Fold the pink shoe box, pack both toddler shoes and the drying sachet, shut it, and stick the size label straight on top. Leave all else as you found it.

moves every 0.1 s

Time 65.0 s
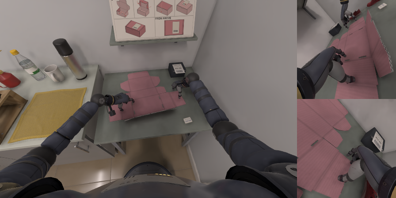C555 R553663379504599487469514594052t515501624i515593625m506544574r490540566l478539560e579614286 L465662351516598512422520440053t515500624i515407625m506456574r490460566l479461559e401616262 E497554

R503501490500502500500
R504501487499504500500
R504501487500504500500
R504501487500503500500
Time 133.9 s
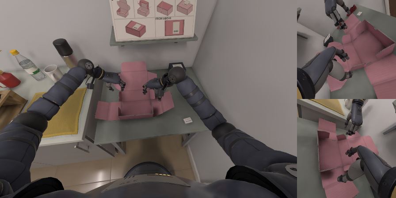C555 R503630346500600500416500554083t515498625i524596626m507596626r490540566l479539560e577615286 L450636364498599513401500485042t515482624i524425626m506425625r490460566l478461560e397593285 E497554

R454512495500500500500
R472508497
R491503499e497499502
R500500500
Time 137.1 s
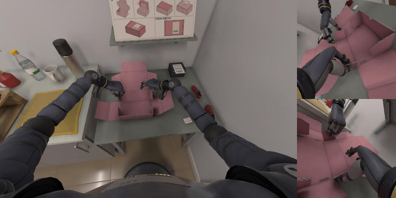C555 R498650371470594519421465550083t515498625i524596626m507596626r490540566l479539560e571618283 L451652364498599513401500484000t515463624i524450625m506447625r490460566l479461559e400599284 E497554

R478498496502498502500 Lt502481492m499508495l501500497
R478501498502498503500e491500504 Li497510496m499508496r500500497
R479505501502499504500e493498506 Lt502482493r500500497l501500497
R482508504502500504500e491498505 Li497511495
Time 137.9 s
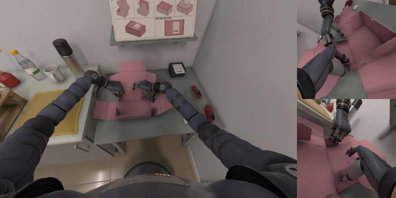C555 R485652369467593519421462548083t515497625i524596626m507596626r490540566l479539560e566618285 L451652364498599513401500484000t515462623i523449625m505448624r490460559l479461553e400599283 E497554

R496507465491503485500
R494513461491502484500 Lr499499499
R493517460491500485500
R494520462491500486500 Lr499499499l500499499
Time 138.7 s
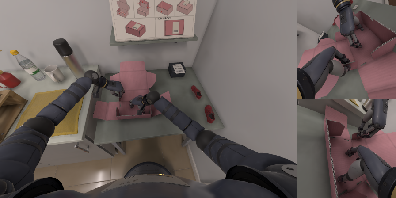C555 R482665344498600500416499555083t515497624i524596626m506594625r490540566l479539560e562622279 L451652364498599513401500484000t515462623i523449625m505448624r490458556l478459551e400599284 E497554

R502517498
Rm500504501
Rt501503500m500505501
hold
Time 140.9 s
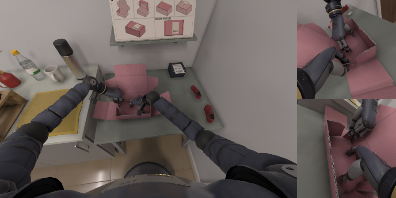C554 R482665345499600501416498555083t515497624i524595626m506595625r490540565l479539559e562623280 L450656352500600502401500486000t513462624i523450625m506448624r490457556l478458551e396600279 E497554

Rt501514501i500494501m500494500 L499514495494500500500
Rt501513501i500496500m500496500r500500497 L499514498
Rt501510501i500498500m500497501r500500497l501500497 L499516499
Rt501508501m500498501 L498519500
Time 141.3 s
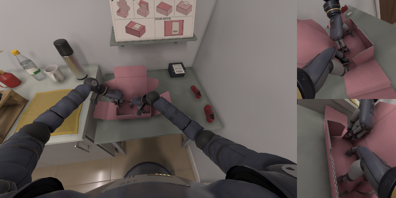C554 R482666346499600501416499555082t514497624i523594626m506595625r490540561l479539555e561622281 L450659352501600500401501486000t513462624i523450625m506449624r490457556l478458551e397601280 E497554

Rt501507501i500499500r500500497l500500498 L498519500t506482493
Rt501505501i500501500m501499501r500501498l500501499 Lt504482493i498510496m500507497
Rt501504501r500502500l500501500
Rt501503501r500501502l500500501
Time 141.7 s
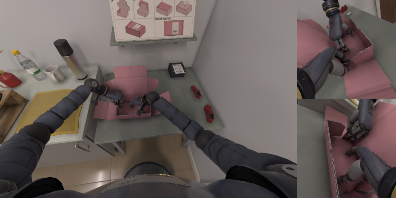C554 R482665346499600501416499555082t514497624i523594626m505595625r490541560l479540554e561622281 L450659352501600502401501486000t513462624i524451625m506449624r490457555l478458551e397602280 E497554

Rm501500501l500500502
R504507500i500501500r500500502l500500502
R505486500r500500502
R507464502500502501500t501506500i500497500m501494500l501500501e513494507
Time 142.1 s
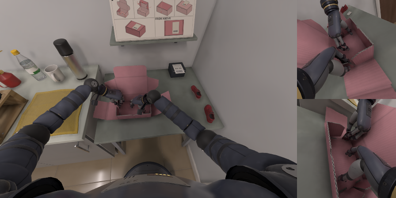C554 R483660344499600500417500555080t514500625i524595626m506595626r490541563l478540556e563622281 L451659351501600502401501486000t513462624i524451625m506449624r490457555l478458551e397602279 E497554

R510450504502506504500t501512500i500493500m500491499r500500499l501500500e521490510
R517454504502509506500t501519500i500490500m500489499r500500497l500500498
R522460505503511509500t500500499i500497499m500497500r500499503l500499503
R525469506504513510500t500500499i500498499m500498500l500499503
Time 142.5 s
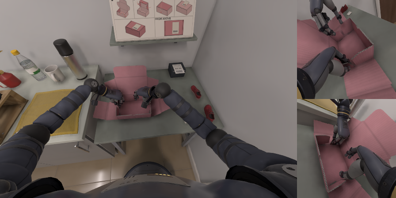C554 R491640345489599507426487567060t515511625i523587625m506586625r490540563l479539558e572620281 L451659351501600502401501486000t513462624i524451625m506449624r490457555l478458551e397602279 E497554

R529481508505514509500t500492500i500502500m500502501l500500503
R531492511506515508500t500495500
R532500512506515508500r500500501
R532503512506515508500m500501500
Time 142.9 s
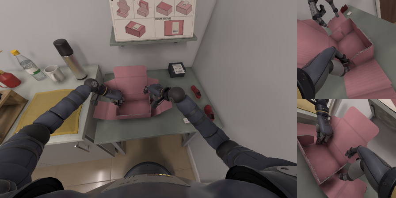C554 R505636349479596519446472579067t515506625i524588626m506588626r490540566l478539559e581623271 L451659351501600502401501486000t513462624i524451625m506449624r490457555l478458551e397602279 E497554

R532504513506515508500
R525504516505513507500
R514505521504510505500
R503506526503507503500
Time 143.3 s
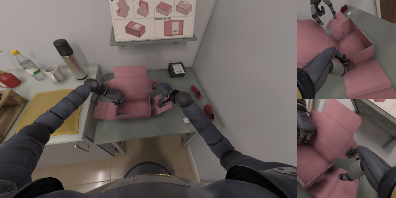C554 R514637356474592531464461585068t515505625i524588626m506588626r490540566l478539559e583626262 L450659351501600502401501486000t513462624i524451625m506449624r490457555l478458551e397602279 E497554

R497506529503505502500
R495505530503504502500
R494505530502504503500
R495504524502504502500
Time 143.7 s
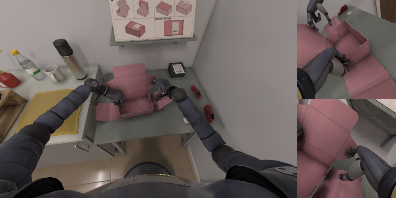C554 R512638368473589536471457585067t515505625i524588626m506588625r490540566l478539559e577627266 L451659351501600501401501486000t513462624i524451625m506449624r490457555l478458551e397602279 E497554

R497503513
R503498497497501500500
R514491477490500501500 L497515499
R524488467486500502500
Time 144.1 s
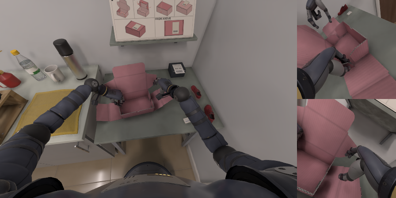C554 R514636364472591531472461588068t515505625i524588626m506588625r490540566l478539559e578626266 L451659351501600501401501486000t513462624i524451625m506449624r490457555l478458551e397602279 E497554

R531490469485501503500
R537497475485501503500
R544504483486501504500
R547511489487502504500
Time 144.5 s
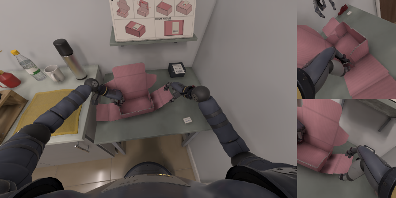C554 R533634351467594511476481595068t515505625i524588626m506588625r490540566l478539559e592623260 L451659352501600501401501486000t513462624i524451625m506449624r490457555l478458551e397602279 E497554

R544517492487502504500
R533527496487501506500
R517540501486500507500
R506540503488500506500
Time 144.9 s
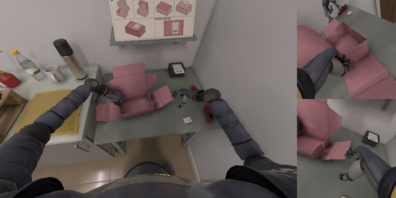C554 R545648348458591493479498598068t515505625i523588626m506588625r490540566l478539559e600619255 L450659352500600501401501486000t513462624i524451625m506449624r490457555l478458551e397602279 E497554

R500521503
R498507501
hold
hold
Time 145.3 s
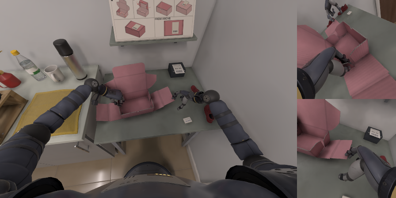C554 R546650348457590491479500598068t515505625i524589626m505588625r490540566l478539559e600620255 L450659352500600501401501486000t513462624i524451625m506449624r490457555l478458551e397602279 E497554

Rm502500500
R501501504499498501500
R510498510498495503500i500499500
R517498516498493504500m502500500
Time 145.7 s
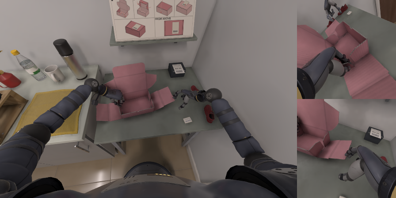C554 R549650350455588488475500597067t515505625i524588626m507588625r490540566l478539559e601618257 L451659352500600501401501486000t513462624i524451625m506449624r490457555l478458551e397602279 E497554

R517501521499492504500m501500500
R509507524499493503500m499500500
R499513527499495502500
R490517528499495501500
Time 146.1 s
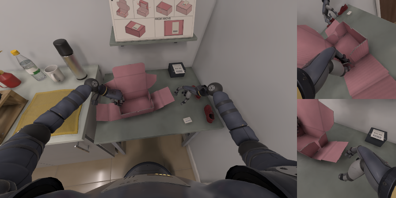C554 R552652358452586483466500594067t515505625i524588626m507588625r490540566l478539559e599616267 L450659352500600501401501486000t513462624i524451625m506449624r490457555l478458551e397602279 E497554

R482519525499496502500
R477516518499497503500
R474511507498498504500
R472506500499500505500
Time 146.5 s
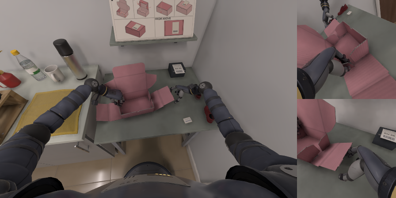C554 R541658365448583478461500592067t515505625i524588626m506588625r490540566l478539559e590616276 L451659351500600501401501486000t513462624i524451625m506449624r490457555l478458551e397602279 E497554

R472502496502501505500
R474499494505500504500
R476497495509499501500
R478494496513498499500
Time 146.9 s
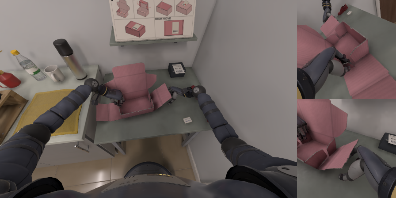C554 R530657362445582487460488591067t515505625i524588626m506588625r490540566l478539559e586621272 L451659352500600501401501486000t513462624i524451625m506449624r490457555l478458551e397602279 E497554

R480492496515496497500
R482492496515495496500
R484491497515493495500
R488493499512494496500
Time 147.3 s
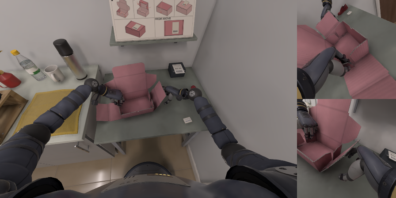C554 R523652361451587502452471582067t515505625i524588626m506588625r490540566l478539559e586623267 L451659352501600501401501486000t513462624i524451625m506449624r490457555l478458551e397602279 E497554

R494498501506497498500
Ri500501500
R499501502
hold
R497500502502497500500
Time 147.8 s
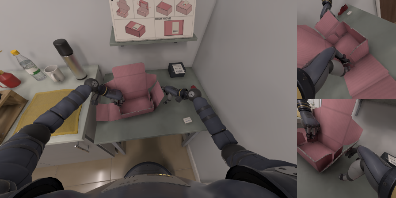C554 R522652360452587504450469581068t515505625i523588626m506588625r490540566l478539559e586623266 L451659352501600501401501486000t513462624i524451625m506449624r490457555l478458551e397602279 E497554

R493497501507492498500
R489494500511488497500
R487493500512486497500
R487494500512485497500
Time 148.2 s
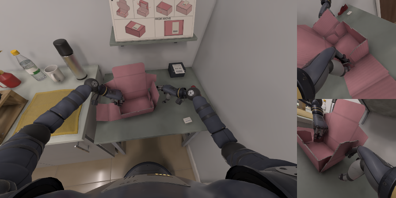C554 R518649360454588509437460566068t515505625i523588626m506588625r490540566l478539559e586623268 L450659352501600501401501486000t513462624i524451625m506449624r490457555l478458551e397602279 E497554

R486495500511485498500
R488496500509488498500
R493499501504494499500i502502499
hold
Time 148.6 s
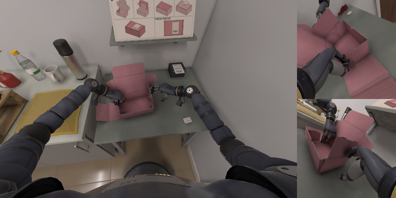C554 R514647359455588514426454549066t515505625i523586625m506588625r490540566l478539559e585622271 L450659351501600501401501485000t513462624i524451625m506449624r490457555l478458551e397602279 E497554

R498502502i502504500
hold
R498497501500498500500
R495487500501496499500i501504500
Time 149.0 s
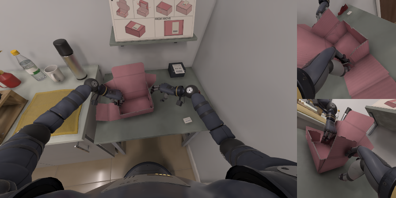C554 R514646359454588513426454548067t515505625i524587625m506588625r490540566l478539559e585621271 L450659352501600501401501485000t513462624i524451625m506449624r490457555l478458551e397602279 E497554

R492480499501495499500
R489481499502493498500
R486487500504491498500
R483497501505490498500
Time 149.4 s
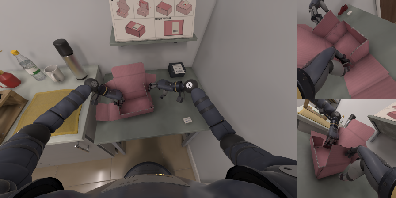C554 R510638358455589512420454538068t515505625i524589625m506588625r490540566l478539559e585619276 L450659352501600501401501485000t513462624i524451625m506449624r490457555l478458551e397602279 E497554

R481506500504490498500
R481512500503491498500
R484515500502493499500
R487518500501494500500i500501500
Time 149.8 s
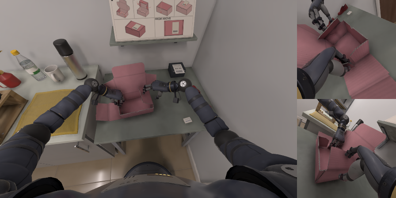C554 R502642357455589511415454525068t515505625i524590625m506588625r490540566l478539559e580619279 L450659352500600501401501486000t513463624i524451625m506449624r490457555l478458551e397602279 E497554

R490519500500495500500
R490518500500496499500
R492515500501497499500i500499500
R495509501i500498500
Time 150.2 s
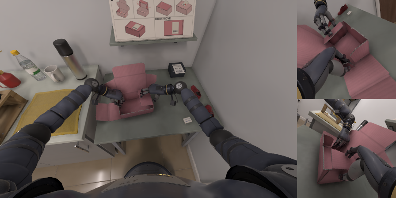C554 R499648356455589509413454519069t515505625i524590625m506588625r490540566l478539559e576620280 L451659352500600501401500486000t513463624i524451625m506450624r490457555l478458551e397602279 E497554

hold
Rt501503500
R498503502
Rt502503500 L497513499497500500500
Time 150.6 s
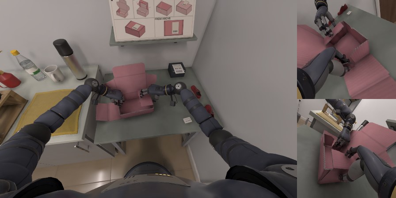C554 R498649356455589510413454518069t514504624i524588625m506588625r490540566l478539559e575620280 L450659352500600501401500486000t513463624i524451625m506450624r490457555l478458551e397602279 E497554

Rt502504500 L497509500498500500500
R497503502499499496500 L498505501
R496505501498497490500 L499501501499500500500
R495506501497495485500t502505501m500500501 L499499501
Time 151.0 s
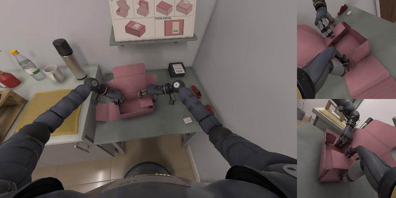C555 R498650355464593507408463516069t515504624i524588625m506588625r490540566l478539559e576618281 L451658351500600501401500486000t513463624i524450625m506449624r490457556l478458551e397601278 E497554

R494506500497494483500 L499500501
R495506499499493484500
R496506498501491485500 L500501500500500500500
R496506498503490485500t501504500
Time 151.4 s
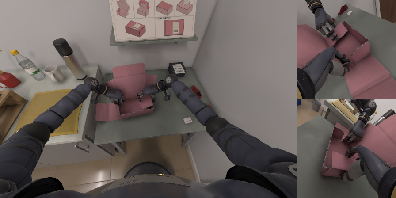C555 R497653355487599503401487504068t516506625i524588625m506589626r490540566l478539559e573613290 L451658351500600501401500486000t514463624i524450625m506449624r490457556l478458551e397601279 E497554

R495506498504490486500
R496505498503492489500m501499500
R498503499502495494500t500504500m501499499
hold
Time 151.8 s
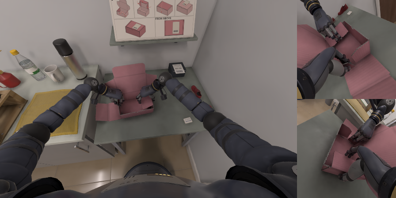C555 R497654354500600507400500493068t517505624i524588625m507589625r490540566l478539559e570609294 L451658351500600501401500486000t514463624i524450625m506449624r490457556l478458551e397601279 E497554

Rt499505500m500498499
Rm500498500
Rt499501500i500495500m499500500
hold
R499501500t499501500i500499500
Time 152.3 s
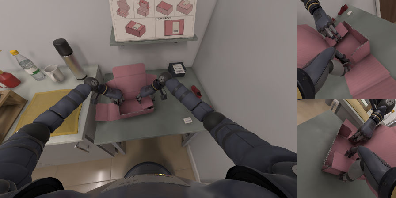C555 R497654354499600507400500494068t516504624i524586625m506589625r490540566l478539559e570610294 L451658351500600501401500486000t514463624i524450625m506449624r490457556l478458551e397601279 E497554

R499501500t499515500i499495500m500494500r500500499
Rt501530497i499488500m500487499r500500497l501500498
R500500500499500500500t502542492i498482498m500481497
R500500500t502536492r500500497l501500497
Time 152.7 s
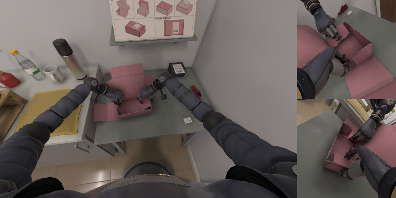C555 R497654354500600506400500494044t517519624i523576625m506580624r490540564l479539557e569609294 L450658351500600501401500486000t515463624i524450626m506451623r490457556l478458551e397601279 E497554

Rt502534490i499481496m499479495r500500497
R500500501t502534490m499479495r500500497l500500498
Rt502535489i499483497m499480495r500500497l500500498
R501501501499500499500t502537488i499486497m500483496r500500497l500501498
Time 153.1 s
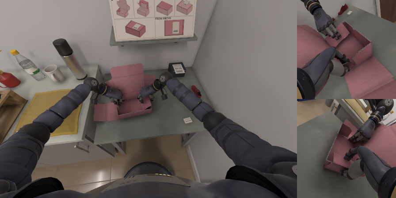C555 R497654354498600506400498493039t516519625i523571625m506575624r490540560l479540554e570610294 L450658351500600501401500486000t515463624i524450626m506451623r490457556l478458551e397601279 E497554

R502502501t502537487l500501498
R502502501r500501498l500501498
R502502500 Lt501481493m500504498
R502502500
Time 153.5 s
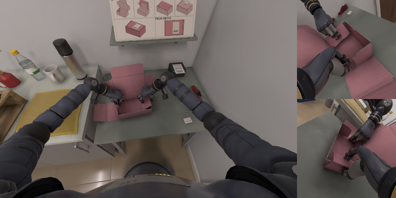C555 R498654354497600506400498493038t517520624i524572625m507576625r491541558l478541552e570610294 L450658351500600501401500486000t514463624i524450626m506451623r490457556l478458551e397601279 E497554

R503502500499500498500t502535488m499483495r499501499l500501499
R503502501
R503502501499500497500
R503502501r500501499l500500499
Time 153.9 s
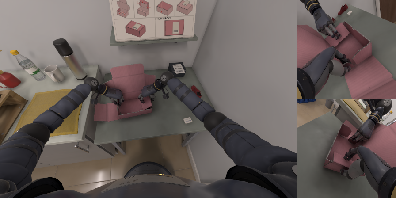C555 R498654354497600505400497493038t517521624i523571625m506576625r490541557l478542551e570609294 L451658351500600501401500486000t514463624i524450626m507451624r490457556l478458551e397601279 E497554

R503502501
R504502501499500497500
R504502501
R504502501
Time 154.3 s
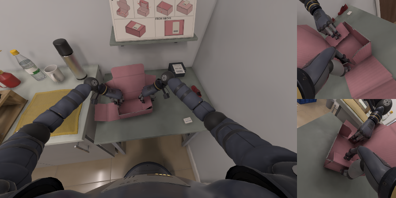C555 R499654354497600504400498492037t517521624i523572625m506576625r490542556l478542551e571609295 L451658351500600501401500486000t514463624i524450625m507451624r490457556l478458551e397601279 E497554

L500502500
R503502501
R504502501499500497500
hold
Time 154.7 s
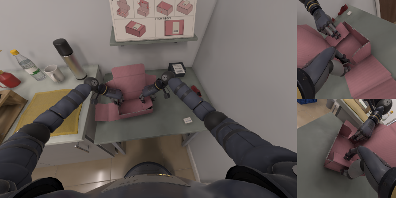C555 R500654354498600503400498492037t517521624i523572625m506576625r490542556l478542551e571609295 L451658351500600501401500486000t514463624i524450625m507450624r490457556l478458551e397601279 E497554

R504502501499500498500
hold
R504502501
R504502501499500497500t501533488m500481494r500501500
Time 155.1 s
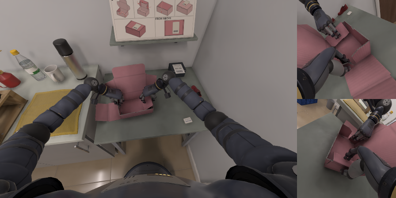C555 R501654354497600503400497492037t517522624i523572625m506576625r490542556l478542551e571609295 L451658351500600501401500486000t514463624i524451625m507450624r490457556l478458551e397601279 E497554

hold
R503502501
R504502501
R504502501499500497500
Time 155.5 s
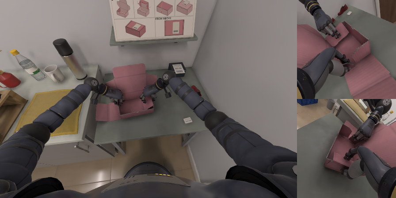C555 R501654354497600502400498491036t517522624i524571625m507576625r490543556l478542551e571609295 L451658351500600501401500486000t513463624i524451625m507450624r490457556l478458551e397601279 E497554

R504502501
R504502501499500498500
R504502501 Li498508496m499506496
R504502501499500497500
